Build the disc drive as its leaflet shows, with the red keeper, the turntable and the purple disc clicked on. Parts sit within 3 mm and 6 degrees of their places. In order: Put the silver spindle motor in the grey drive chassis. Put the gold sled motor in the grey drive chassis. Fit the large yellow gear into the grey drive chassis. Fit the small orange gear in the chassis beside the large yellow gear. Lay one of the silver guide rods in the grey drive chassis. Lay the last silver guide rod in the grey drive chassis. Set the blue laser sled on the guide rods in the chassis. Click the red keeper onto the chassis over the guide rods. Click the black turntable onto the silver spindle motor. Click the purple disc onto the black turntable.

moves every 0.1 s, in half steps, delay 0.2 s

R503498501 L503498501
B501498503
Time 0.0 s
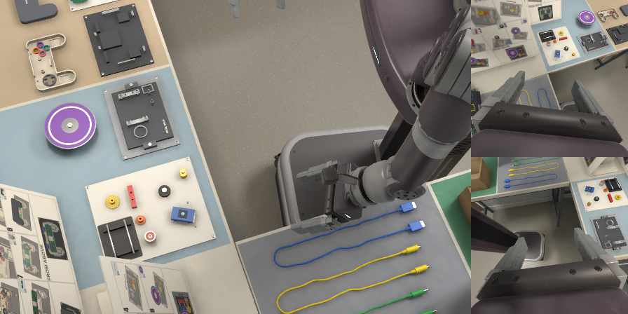C566 R529817480516572432405493470094e539709518 L546807368433574506516506599094e591696375

B504494511
B508487523
B513480535
B517474547
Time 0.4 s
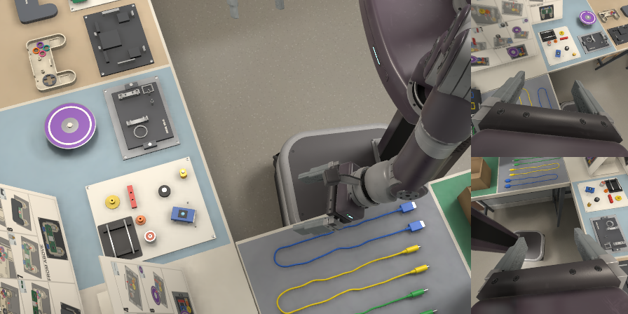C566 R527817479518572433406493467094e535709517 L548807367433574504513506599094e592696377

B520469556
B523465564
B526462571
B529459577
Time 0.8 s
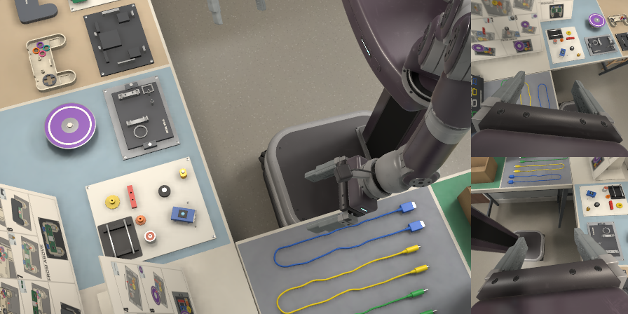C566 R515817476528572436412493453094e518709514 L553806369434574494497506600094e596696384

B531457580
B531456582
B531457582
B530458579
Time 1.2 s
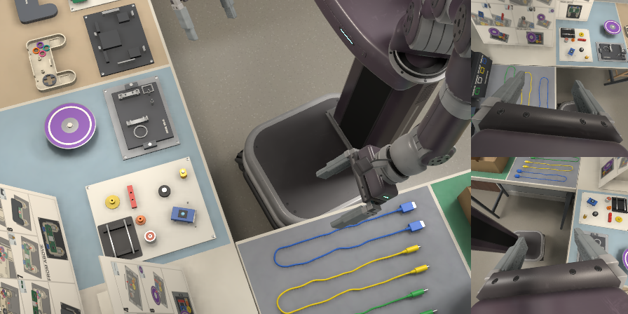C566 R500817466542572445425493434094e494709505 L561806371437574479475506597094e600696396

B528459575
B525462570
B523466563
B520471553
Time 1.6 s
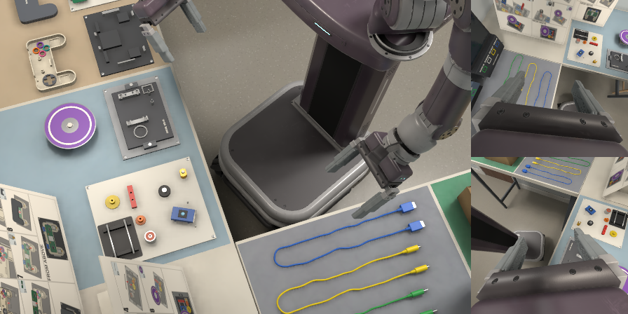C566 R488817455553572455441493419094e474709491 L568807374443575465454506589094e600696407

B516477543
B511483532
B507489521
hold
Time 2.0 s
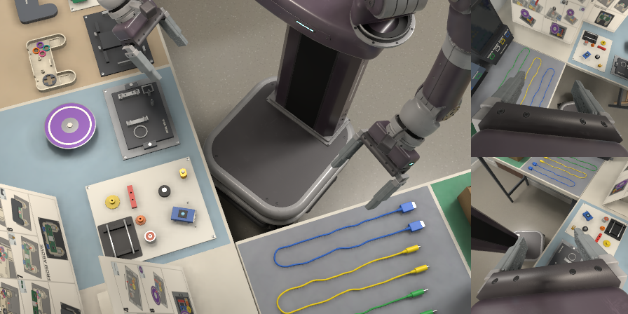C566 R481817446559572462452493412094e463709480 L572807377448575458443506582094e600696414

hold
hold
hold
hold
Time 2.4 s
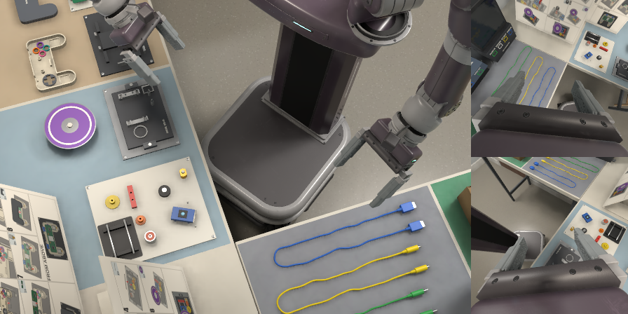C566 R482817445559572463454493412094e462708479 L573807378449574457442506581094e600696415

hold
hold
hold
hold
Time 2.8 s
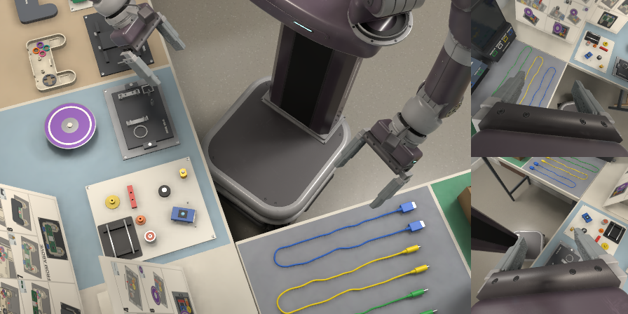C566 R481817445559572463454493412094e462709479 L573807377449575457442506581094e600696415

R497490486501510504460 L491498510
R491484471504520505460e513488499 L478498519e482500514
R486478458505530507461e528474495 L466498528e473498523
R485474455505534507500e535470497 L458498536e468498528
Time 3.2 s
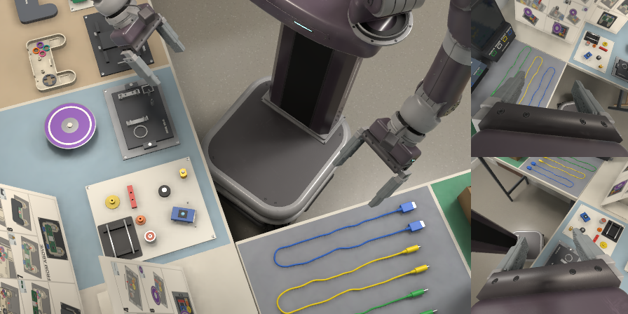C566 R481815442555574460448493415058e464707478 L571807379449575457442506581094e598696416

R483470451505536507500e540468497 L460498535e470498527
R483470451504536505500e538472498 L468498529e475500525
R483470451501538504500e533476498 L480498521e483500517
R483470451498538501500e532480498 L486498514
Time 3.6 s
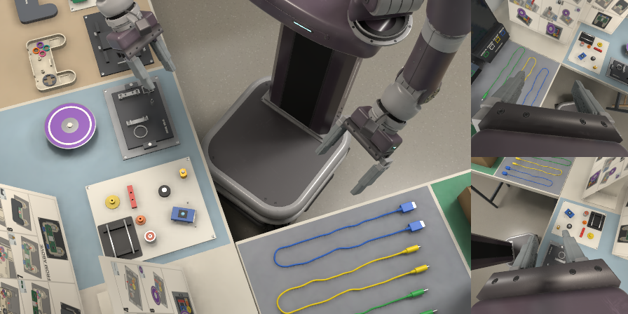C566 R477810432540578451429494430050e472701478 L563807385449575457442507581094e592696421

R483470451496538500500e529482497
R481472452496536500500e527486498
R482472453495536498500e525488497
R483472455494536496500e523490498
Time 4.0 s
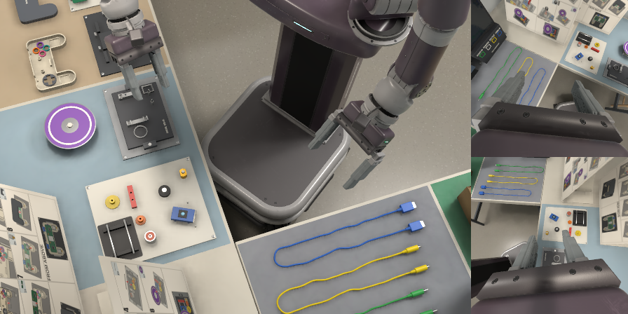C566 R473804421526577442413493452050e478697478 L561807387449575457442506581094e590696423

R483470455493536494500e520490497
R481470456491536493500e518492495
R482472460490534491500e516496496
R484476465490530491500e513498495
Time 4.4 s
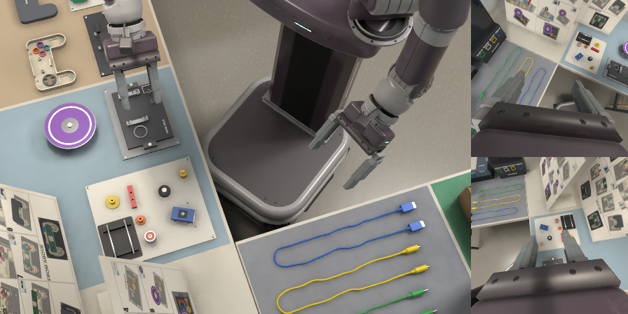C566 R470799411513574433403495477050e482695477 L561807387449575457442506581094e590696423

R488482475493522494500e511498496
R492486484494514496500e507498497
R498492494497508499500e504498499
R500496500e502498499
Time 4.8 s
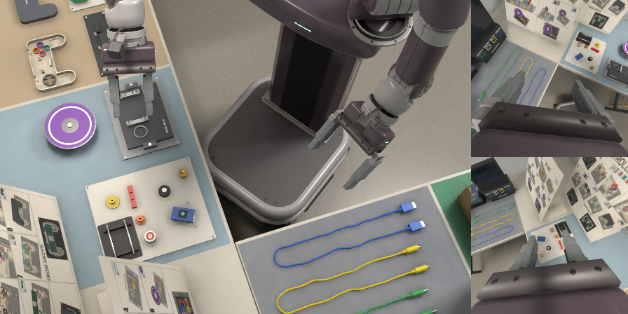C566 R467795405505570428400500493050e484695476 L561807387449575457442506581094e590696423

R501498504500500500500e500500500
Re500502500
R499498503
hold
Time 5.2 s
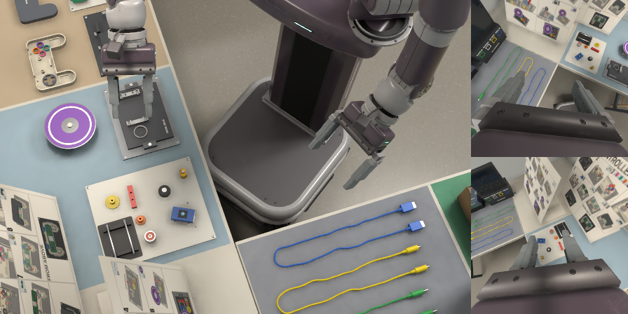C566 R467795405504570428400500495050e484695476 L561807387449575457442506581094e590696423

hold
hold
R502498506 L501498504
L500496504
L500496504
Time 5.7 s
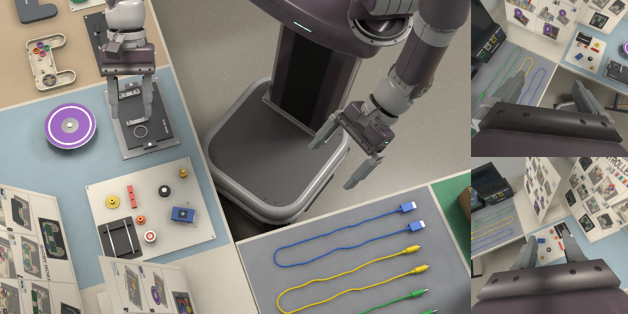C566 R467795405504570428400500495050e484695476 L561807387449575457442506581094e590696423

hold
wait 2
R501502504 L501504504
R501514504e501516502 L501516504e502516499
R501526502e501530502 L501528502e501530502
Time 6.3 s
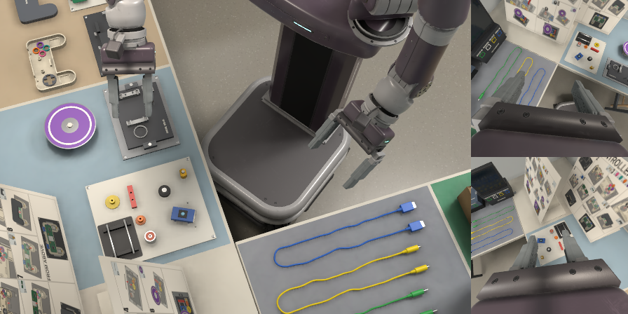C566 R467795405504570428400500495050e484695476 L561806387449575457442506581094e590696423

R501538502e501540502 L501538502e499540503
R501546502e499546496 L501544502e500546496
R501554504e495550493 L501552502e501552491
R501548502e497546497 L501548502e500548496
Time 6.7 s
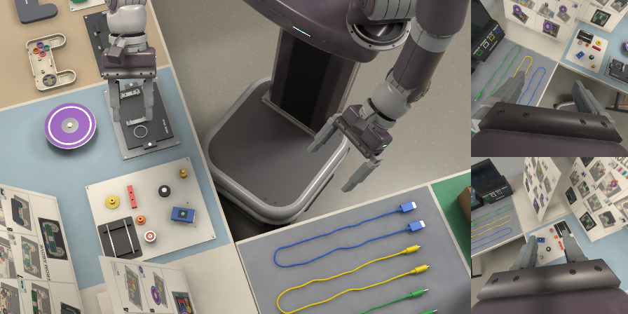C566 R467802405504570428400500494050e484703475 L561813387449575457442506581094e590704422

R501542502e500542500 L501542502e500544500
R501538502e501542502 L501540504e501542502
R501540504e501542502 L501540504e500542500
R500542504e500544500 L499542503e500544500
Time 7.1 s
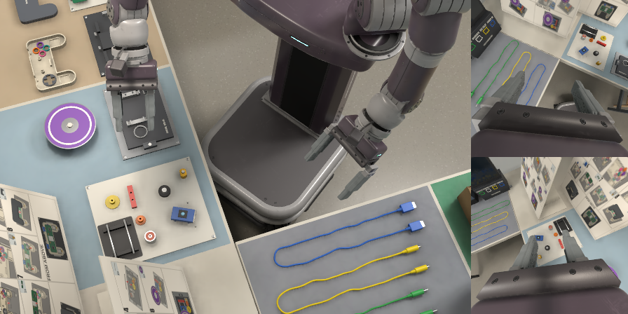C566 R467812405504570428400500495050e484712475 L561824387449575457442506581094e591713422

R499544503e500544500 L499544503e499544498
R501542502e500544500 L501542502e500544500
R501542502e500544500 L501542502e501544502
R501540502e500542500 L501540502e501542502
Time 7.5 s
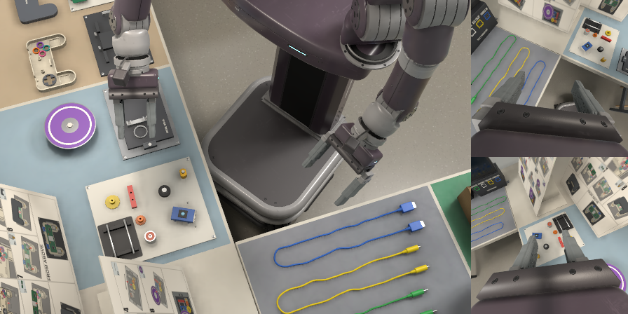C566 R467822405504570428400500495050e484721475 L561833387449575457442506581094e590723421

R501538502e501542502 L501538502e501542502
R501540502e501542502 L501540502e501542502
R501542502e500544500 L501542502e500544500
R501542502e500544500 L501542502e500544500
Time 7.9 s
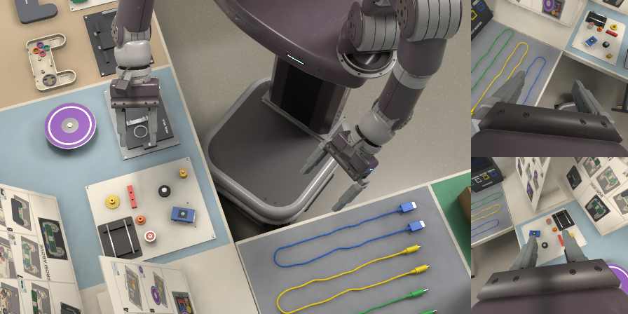C566 R467830405504570428400500494050e484730475 L561842387449574457442506581094e590732422

R501540502e501542502 L501540502e501542502
R501534504e505538507 L501534504e499536509
R501522504e505528509 L501522504e498526511
hold
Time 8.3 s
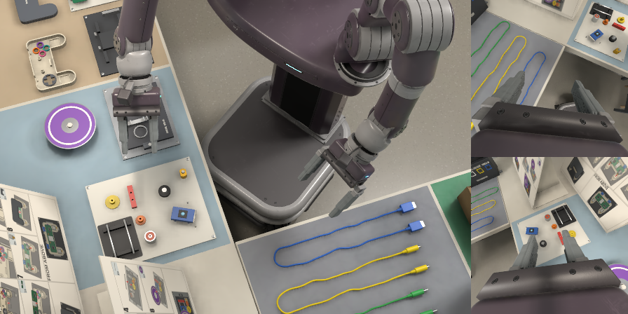C566 R467839405504570428400500494050e484739475 L561851387449575457442506581094e590740422

hold
hold
hold
R499500503
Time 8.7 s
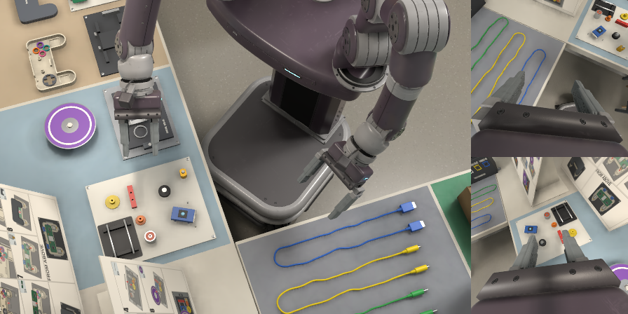C566 R467841405504569428400500495050e484741476 L561852387449574457442506581094e590742423

R501500502
R502510489
R504522471503500501500
R508540448504500500500
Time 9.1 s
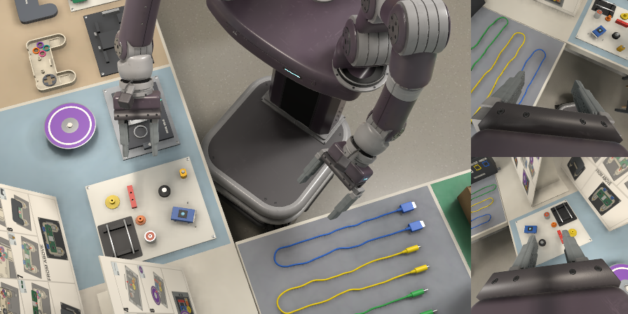C566 R467842404504569428400500494050e484742475 L561853387449574457442506581094e590742423

R511552429506500500500
R511560423506500500500
R510560421507500502500
R510554432507500502500
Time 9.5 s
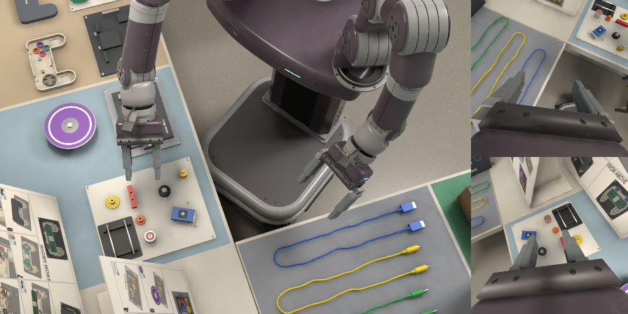C566 R469852391504573432400500494050e484751463 L561853387449575457442506581094e590742423

R509546445
R505534468
R501524487500500500500
R499512498 L499498503
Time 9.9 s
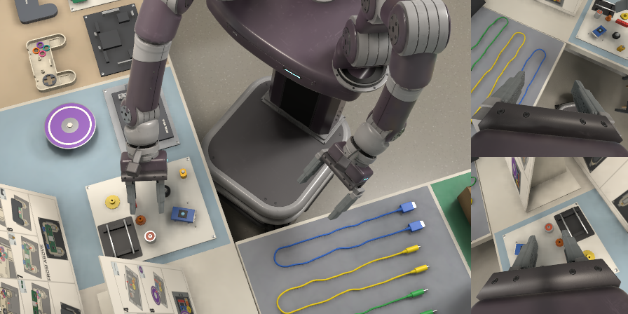C566 R471863379504575434400500494050e484762454 L561853387449575457442506581094e590742423

hold
hold
hold
hold
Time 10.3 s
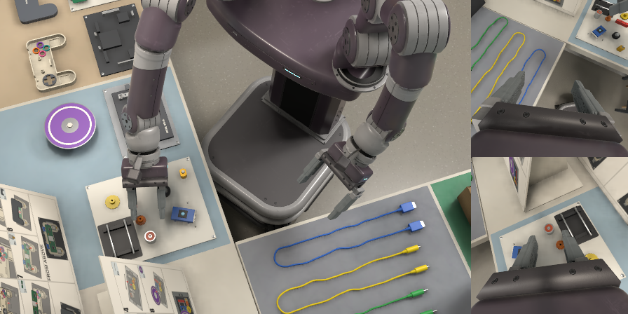C566 R471865378504575434400500494050e484763453 L561853387449575457442506581094e590742423

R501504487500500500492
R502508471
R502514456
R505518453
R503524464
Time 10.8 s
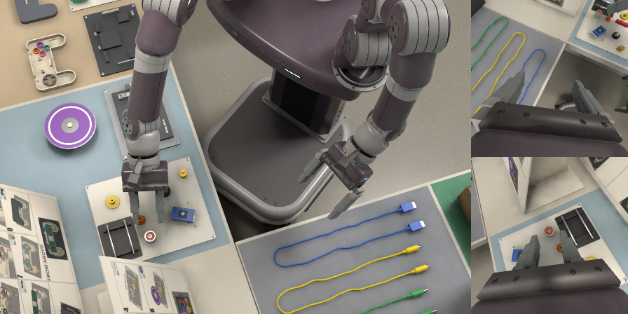C566 R471866374504576435400500494042e484767450 L561853387449575457442506581094e590742423

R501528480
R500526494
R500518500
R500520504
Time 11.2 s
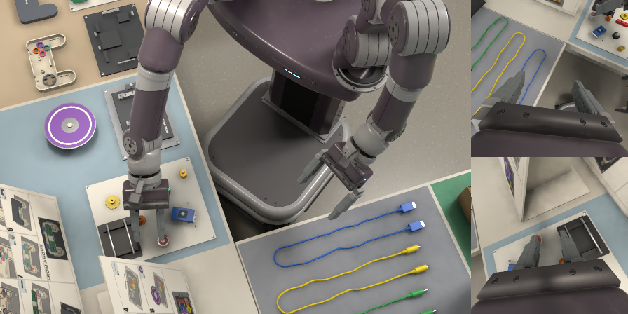C566 R472871367504575434400500494042e485773447 L561853387449574457442506581094e590742423

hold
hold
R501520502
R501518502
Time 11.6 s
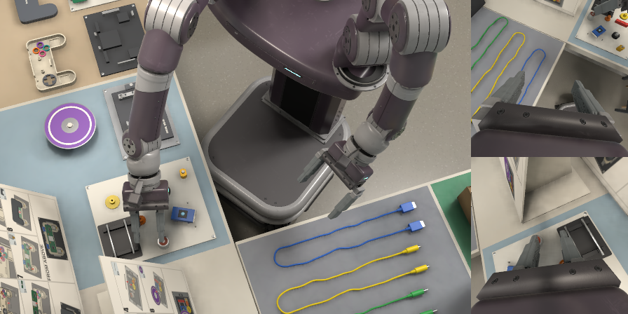C566 R472871367505574433400501494042e484774447 L561853387449574457442506581094e590742423

R501506502
R500494506
R500482517
R498472533
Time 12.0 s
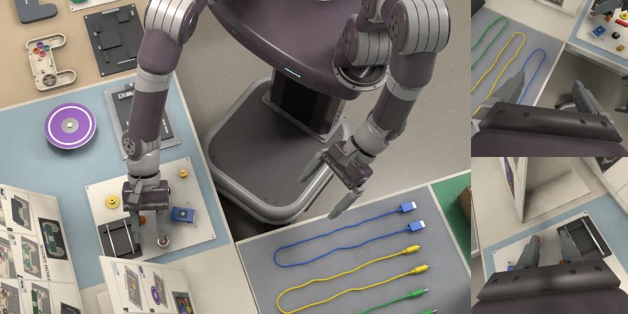C566 R472871368505575434400501494042e485773447 L561853387449574457442506581094e590742423

R498472544
R498482544
R500490532
R500494522
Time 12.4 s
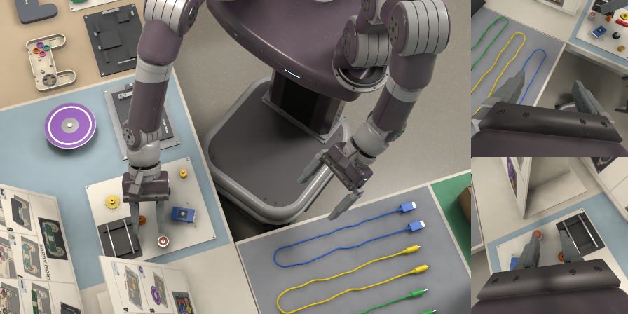C566 R472866374504575434400500494042e484766451 L561853387449574457442506581094e590742423

hold
hold
hold
hold
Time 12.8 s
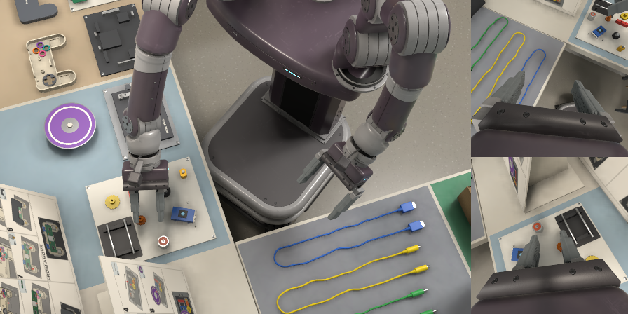C566 R471866377504575434400500494042e484764452 L561853387449575457442506581094e590742423

hold
R509500486
R520504469
R531508454500502500500
R534510448
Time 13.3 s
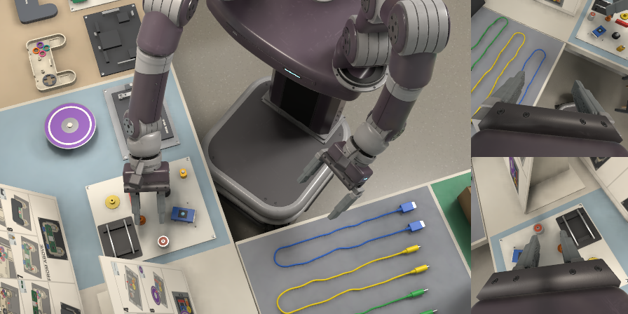C566 R473866374504576435400500494042e486766450 L561853387449575457442506581094e590742423

R528518457
R517526472
R506526489
R501520497
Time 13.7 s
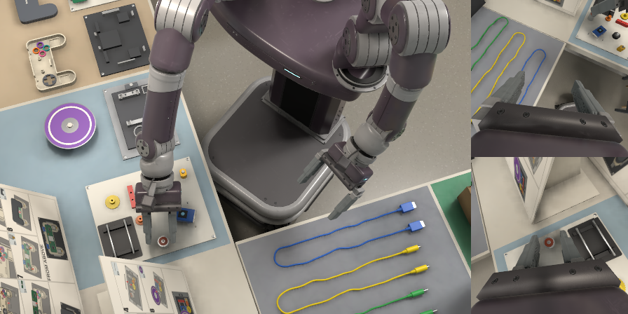C566 R479871365503576435400500495042e490773445 L561853387449575457442506581094e590742423

R501512502
hold
hold
R499496503
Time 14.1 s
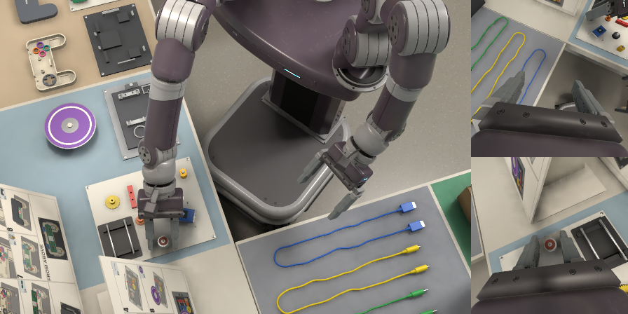C566 R479874364503576435400500495042e490775444 L561853387449575457442506581094e590742423

R499496503498500501460
R499498503498500501460
R499498503500500500475
hold
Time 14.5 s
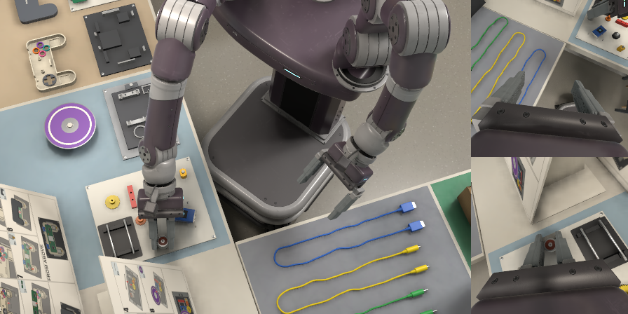C566 R479874364503575434400500495024e490775444 L561853387449575457442506581094e590742423

R501496502
R501480504
R500460506
R495444526
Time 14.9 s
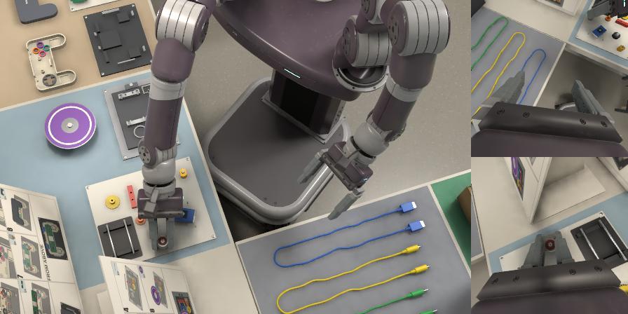C566 R479872364503575434400500495024e490774445 L561853387449575457442506581094e590742423

R490442547
R485460572
R482484591
R478498599
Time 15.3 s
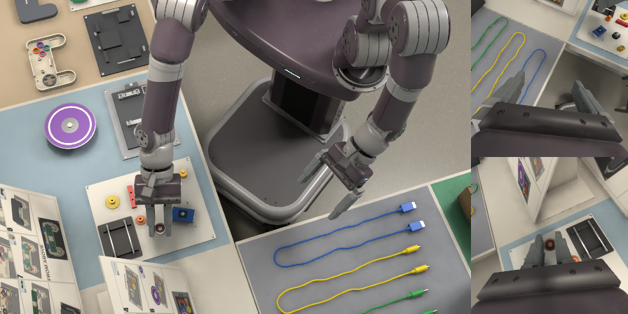C566 R477862372503575434400500495024e489763451 L561853387449574457442506581094e590742423

R477502601
R477502601
R477502601
R477502601
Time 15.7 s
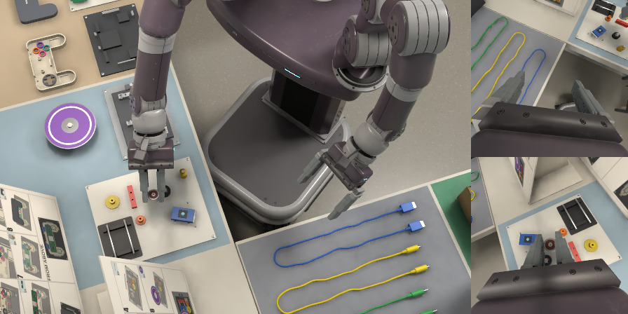C566 R472862392503575434400500495024e484756459 L561853387449575457442506581094e590742423

R477502601
R479500600
R479500600
R479502596
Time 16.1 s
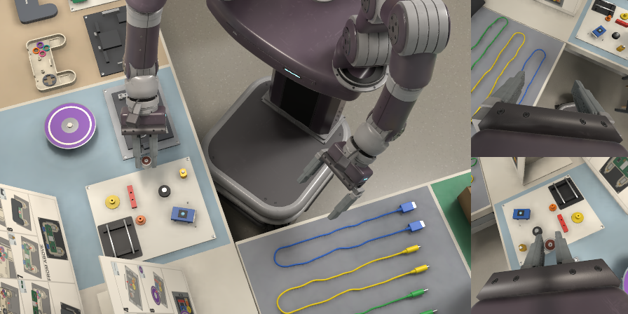C566 R467862413503575434400500495024e477752468 L561853387449575457442506581094e590742423

R479506590
R485520566
R492534540
R498536518
